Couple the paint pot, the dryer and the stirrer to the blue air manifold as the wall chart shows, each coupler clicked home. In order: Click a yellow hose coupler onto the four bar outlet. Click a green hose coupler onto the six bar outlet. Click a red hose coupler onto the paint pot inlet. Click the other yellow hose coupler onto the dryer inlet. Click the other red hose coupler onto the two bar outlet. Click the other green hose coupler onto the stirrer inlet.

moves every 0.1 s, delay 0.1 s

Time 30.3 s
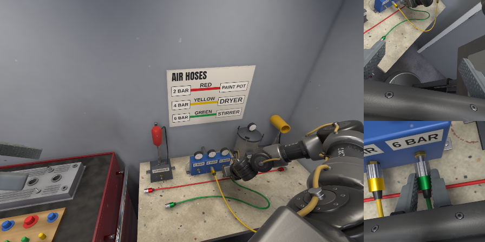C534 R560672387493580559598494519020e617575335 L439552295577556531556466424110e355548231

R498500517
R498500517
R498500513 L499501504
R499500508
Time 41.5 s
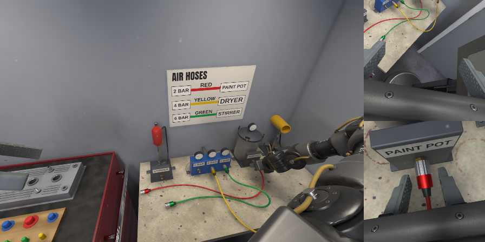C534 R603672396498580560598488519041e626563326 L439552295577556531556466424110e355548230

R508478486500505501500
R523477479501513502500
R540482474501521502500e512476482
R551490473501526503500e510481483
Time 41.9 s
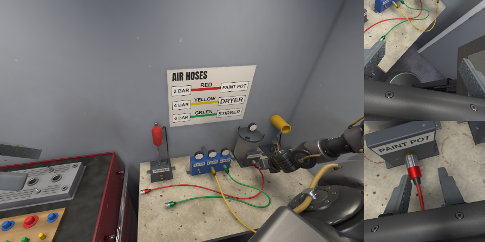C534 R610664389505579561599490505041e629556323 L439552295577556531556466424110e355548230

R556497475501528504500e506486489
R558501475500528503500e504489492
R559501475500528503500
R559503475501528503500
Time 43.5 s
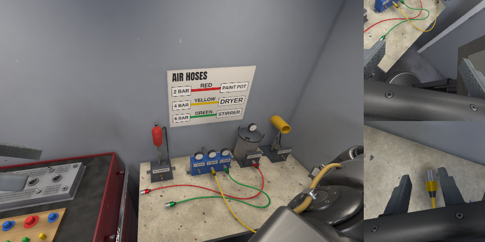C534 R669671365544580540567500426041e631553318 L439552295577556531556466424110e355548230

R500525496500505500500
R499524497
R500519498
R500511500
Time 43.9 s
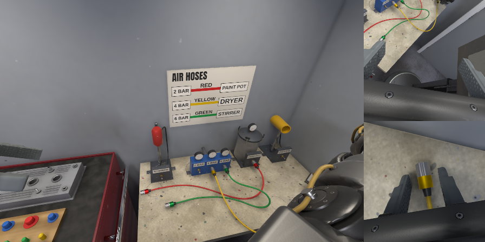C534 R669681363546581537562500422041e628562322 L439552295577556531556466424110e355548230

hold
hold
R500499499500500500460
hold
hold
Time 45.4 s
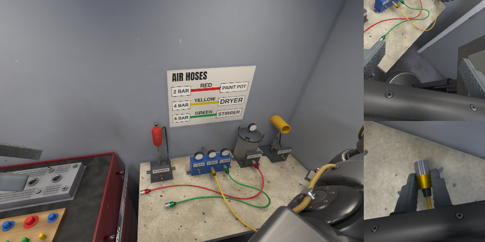C534 R667674368543580542572498430021e630558321 L439552295577556531556466424110e355548230

R486493529499472497500
R485495529499472497500
R484494528498472497500
R484493527498472497500
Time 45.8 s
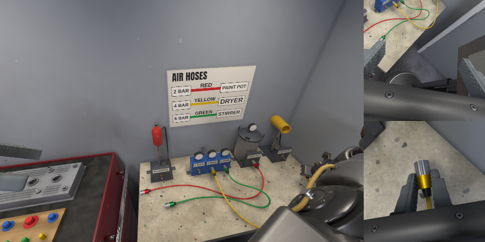C534 R661671379526580554593493465021e630557321 L439552295577556531556466424110e355548230

R484495527499473497500
R483498526499474498500
R484502525499477498500
R487507522499482498500
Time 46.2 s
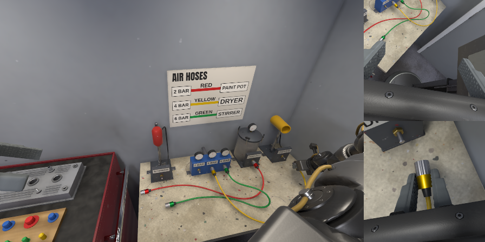C534 R655669391507581558599489503021e629560322 L439552295577556531556466424110e355548230

R489511517500488499500
R493508510500494500500
hold
hold
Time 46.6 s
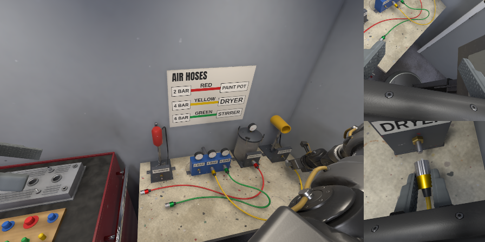C534 R651673397499581558598488518021e626567325 L439552295577556531556466424110e355548230

hold
hold
R499499505
R499499509
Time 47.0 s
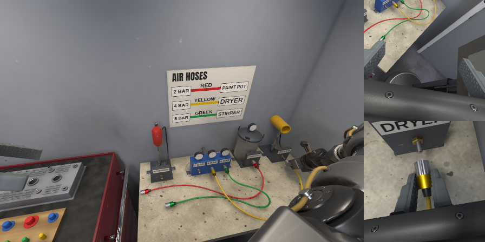C534 R651673397500581558598488518021e626567325 L439552295577556531556466424110e355548230

R498499512
R497499513
R497499515
R497499516
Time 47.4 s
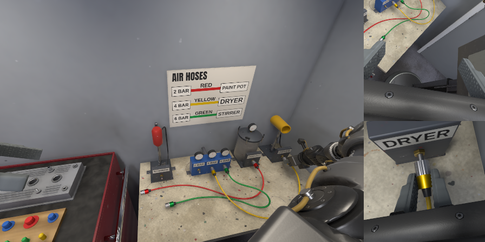C534 R650673402500582558598488518021e625569327 L439552295577556531556466424110e355548230

R497500517
R497500517
R497500517
R498500512 L500501504
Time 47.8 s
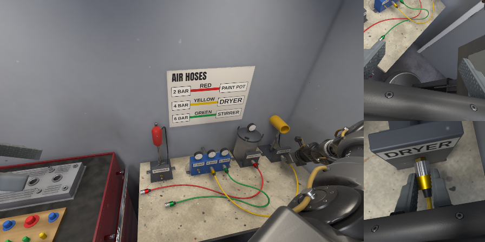C533 R649673406499582557598488518020e623572329 L439552295577556531556466424110e355549231

R499500507
R499500502503499500500
R500500499
R500500497
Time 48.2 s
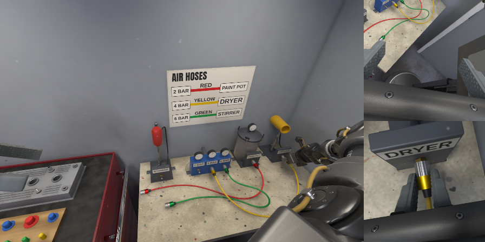C534 R650673404500582558598488518020e624571328 L439552295577556531556466424110e355549230

R500500497501500500500
R499500497
R500500497 L500500500
R500500496
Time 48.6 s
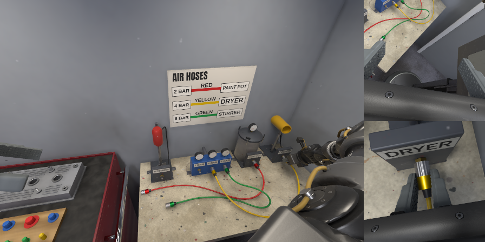C534 R650673404500581559598487517020e624570327 L439552295577556531556466424110e355548230

hold
R500499499500500500500 L500499498 B500500500
hold
hold
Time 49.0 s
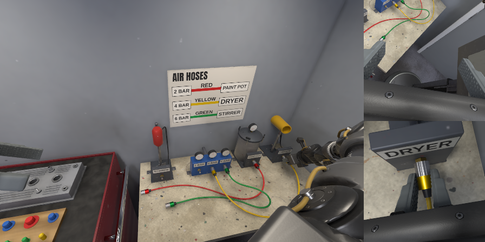C534 R650673404500581559598488517020e624570327 L439552295577556531556466424110e355548230

L500500500
R500500500
hold
hold
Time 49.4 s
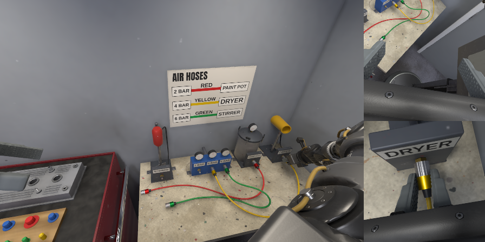C534 R650673404500581559598488517020e624570327 L439552295577556531556466424110e355548230

hold
R500500500500500500520
hold
hold
hold
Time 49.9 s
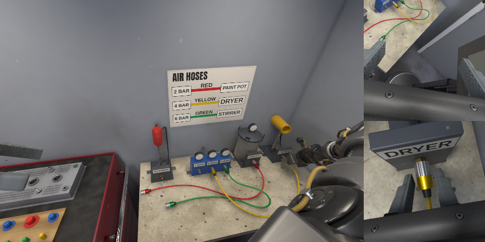C534 R650673404500581559598488517038e624571327 L439552295577556531556466424110e355548230

hold
R499492494500498500500
R498481486500496500500
R486475481500492500500
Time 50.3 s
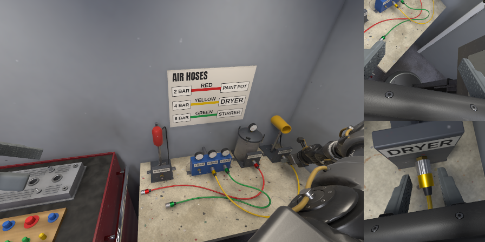C534 R650671402499581559597487519040e625569326 L439552295577556531556466424110e355548230

R465479479500488500500
R447486481500486500500
R438494484500486500500
R433499485500486500500
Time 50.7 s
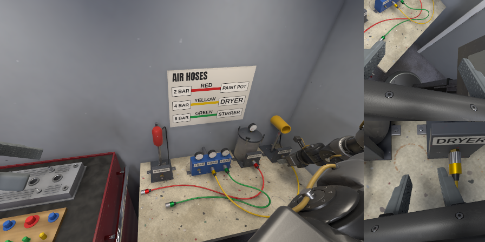C534 R634663395490581558593487535040e629555322 L439552295577556531556466424110e355548231

R433501485500485500500
R434501485500485500500
R434501484500486500500
R433500484500486500500
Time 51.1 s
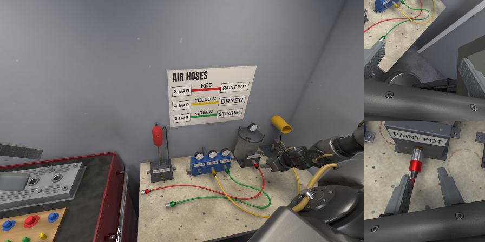C534 R606663389478581555583486553040e630552320 L439552295577556531556466424110e355548230

R433500485500486500500
R434500485500486500500
R434500484500486500500
R435500485500486500500
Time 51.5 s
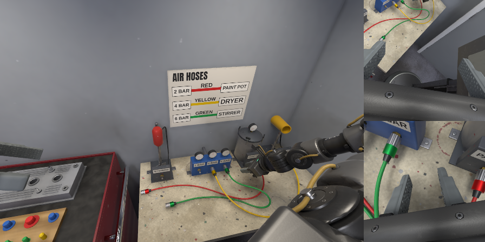C534 R578663382468581550571485569040e628555323 L439552295577556531556466424110e355548230

R433500484500486500500
R434500484500486500500
R435500484500486500500
R435500484501486500500
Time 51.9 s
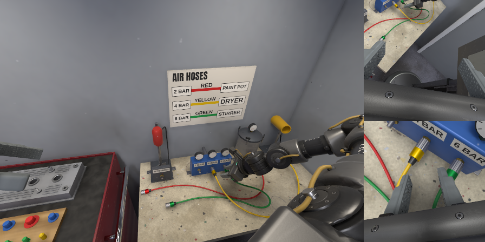C534 R550664376459581543555485582040e624564328 L439552295577556531556466424110e355548230

R436500484500486500500e475528521
R434500484500486500500e469528524
R434499485500486499500
R435501483500486499500
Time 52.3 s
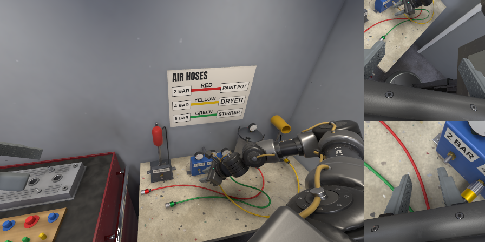C534 R522664370452581534538484591040e614576337 L439552295577556531556466424110e355548230

R435500483500486500500
R435500483500486500500
R435499484500486499500
R435501485501486499500
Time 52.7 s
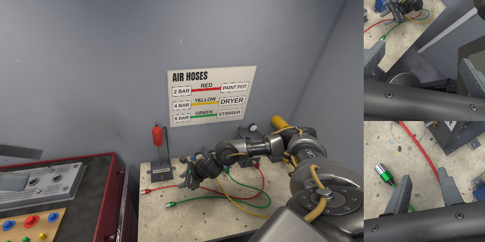C534 R495664363446581524518484597040e596588346 L439552295577556531556466424110e355548230

R435503488501485500500e442515517
R437506492500485500500
R441509498500486499500
R453510501500488499500
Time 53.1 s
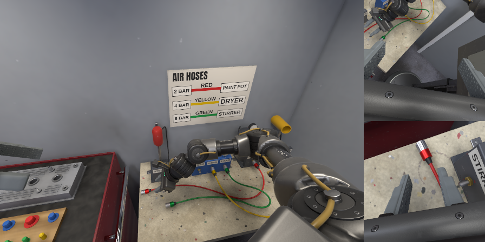C534 R468666359443581512496483598040e572595354 L439552295577556531556466424110e355548230

R467508503500491500500
R481504503500495501500
R493502501
R499500500
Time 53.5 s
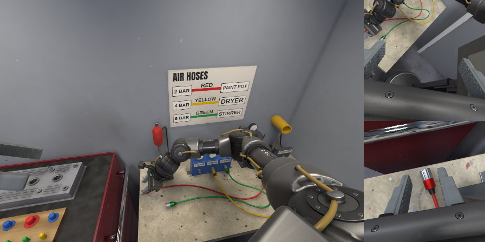C534 R456669361442581506485483597040e557598355 L439552295577556531556466424110e355548230

hold
hold
R500505501499500500500
R500513503498500499500
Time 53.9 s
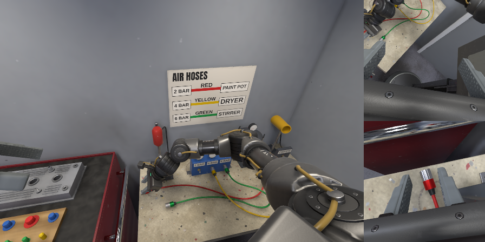C534 R455669361442581506486483597040e556598355 L439552295577556531556466424110e355548230

R500520504497500499500
R500524505497500500500
R500523504498500500500
R500519502
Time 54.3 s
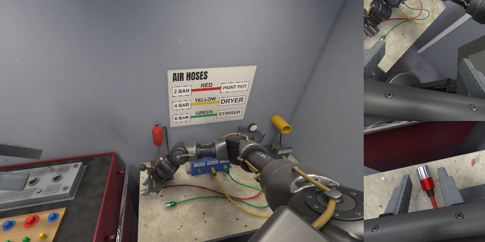C534 R455678362442582502485487598040e554601354 L439552295577556531556466424110e355548230

R500512501
hold
hold
R501500500500500500460
hold
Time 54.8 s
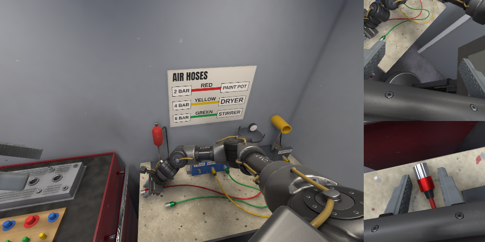C534 R455682363443582502485487598040e553603353 L439552295577556531556466424110e355548230

hold
hold
hold
hold
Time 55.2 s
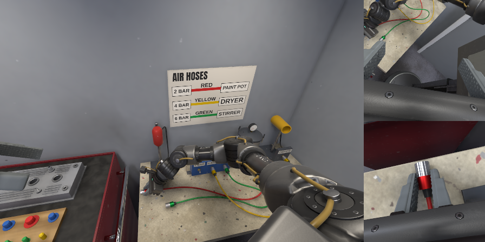C534 R455682363443582502485488598020e553603353 L439552295577556531556466424110e355548230

R502487498500501500500
R506476498500503500500
R517475500499511501500
R529482502498520501500
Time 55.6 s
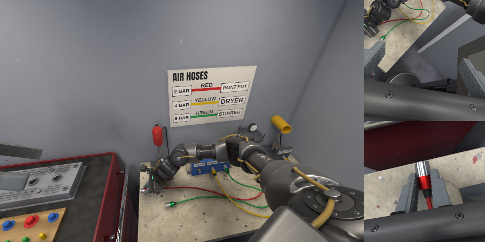C534 R456677363443582503487487598020e556601354 L439552295577556531556466424110e355548230

R537489504498525501500
R539493505498526502500
R540496506498527502500
R540497506497527501500
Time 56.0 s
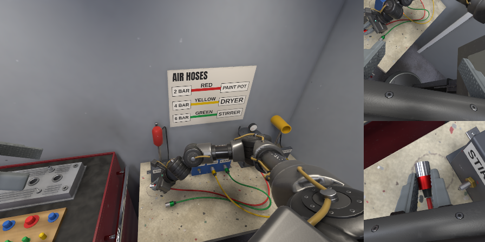C534 R470671364445581520520490597020e570600352 L439552295577556531556466424110e355548230

R540497505497527501500
R540497505498527501500
R541496505498527501500
R541496505498527501500
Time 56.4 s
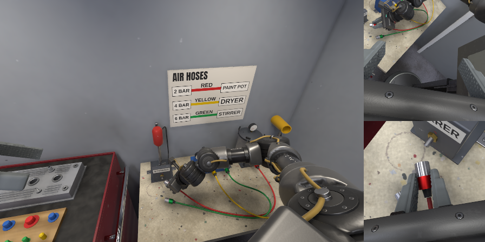C534 R487670366454581537557494582020e583599348 L439552295577556531556466424110e355548230

R541497504498527501500
R541497504498526501500
R542498505498526501500
R540500507498525500500
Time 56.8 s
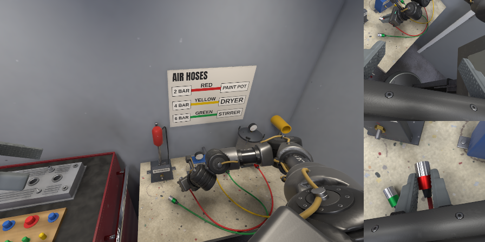C534 R505668368470581550584498554020e590597346 L439552295577556531556466424110e355548230

R537504511498521500500
R534507514498517500500
R528509514499513500500e511493498
R522508512499509500500
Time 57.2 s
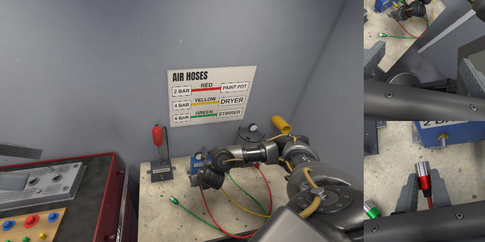C534 R521669372485583554597500526020e594595345 L439552295577556531556466424110e355548230

R512505507500505500500
R504502502
R500500500500500500500
hold
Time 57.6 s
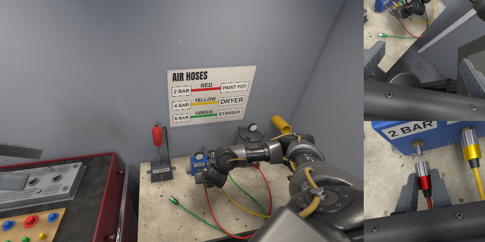C534 R526672375490583555599501517020e596594344 L439552295577556531556466424110e355548230

hold
R500500504
R499501508
R498501511
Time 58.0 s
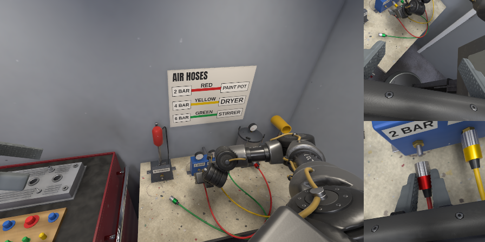C534 R526672376490583555598501518020e596593344 L439552295577556531556466424110e355548230

R497500512
R497499515
R496499518
R497500517
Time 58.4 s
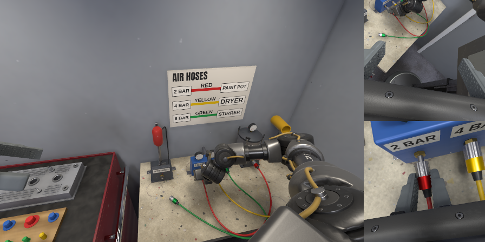C534 R526672380490583554598501518020e595593346 L439552295577556531556466424110e355548231

R497500517
R497500516
R498500512
R499500508
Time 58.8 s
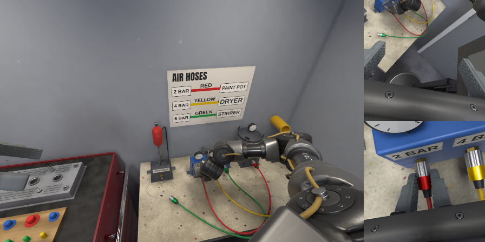C533 R525672383490584553598501518020e594593347 L439552295577556531556467424110e355548232

R500500503
R500499500
R500499497
R500499497
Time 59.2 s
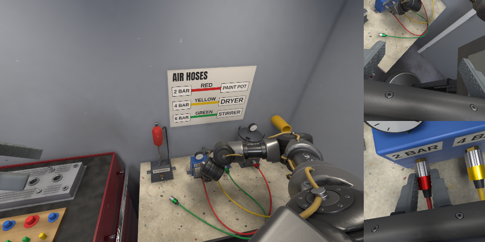C534 R525672382490583554598501518020e595593345 L439552295577556531556466424110e355548230

hold
hold
hold
R500499499
hold
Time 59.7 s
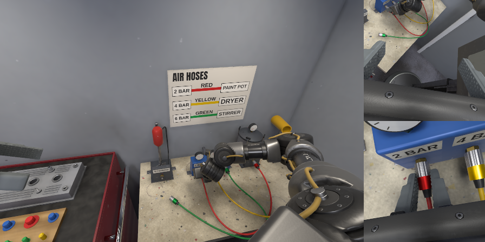C534 R525672381490583555598501517020e595593345 L439552295577556531556466424110e355548230

hold
hold
R500500500
hold
hold
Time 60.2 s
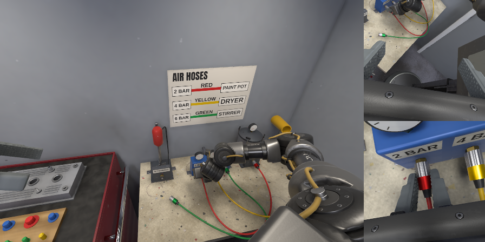C534 R525672382490583555598501518020e595593345 L439552295577556531556466424110e355548230

hold
R500500500500500500521
hold
hold
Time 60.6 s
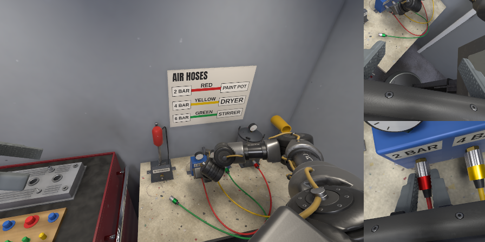C534 R525672382490583555598501518027e595593345 L439552295577556531556466424110e355548230

hold
hold
R500493495500499500500
R501483487500498500500
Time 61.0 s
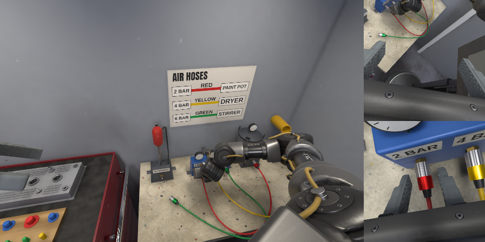C534 R525672382490583555598501518041e595593345 L439552295577556531556466424110e355548230

R494477480500492500500
R484479473499484499500
R474486470499478499500
R467495471498475499500
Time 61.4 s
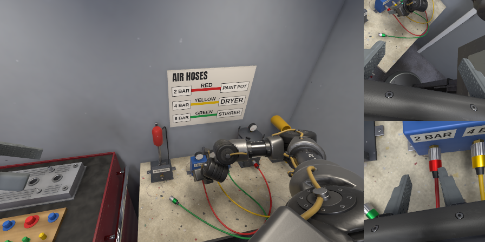C534 R521663373481583552594500533041e596590346 L439552295577556531556466424110e355548230

R464502472498474499500
R463503472498474499500
R461506471499476499500
R459510473499479499500
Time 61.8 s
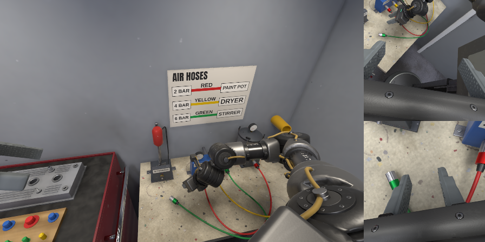C534 R506664361465585540576500565041e593593346 L439552295577556531556466424110e355548230

R464512478499485499500
R472510485499491500500
R483507491
R494503496500499500500
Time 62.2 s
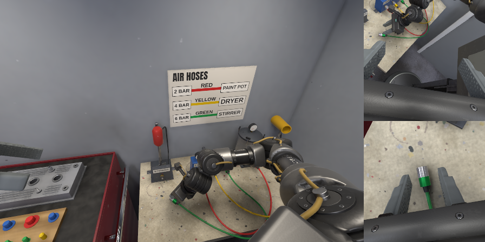C534 R492668353459586532562500579041e583600348 L439552295577556531556466424110e355548230

hold
hold
R500501500
R500509500
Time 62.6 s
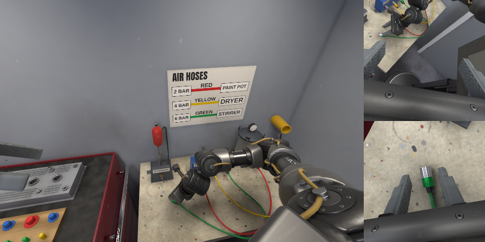C534 R491669352459586532561500579041e581602348 L439552295577556531556466424110e355548230

R500517500500500501500
R501523499
R501524499
R501522499
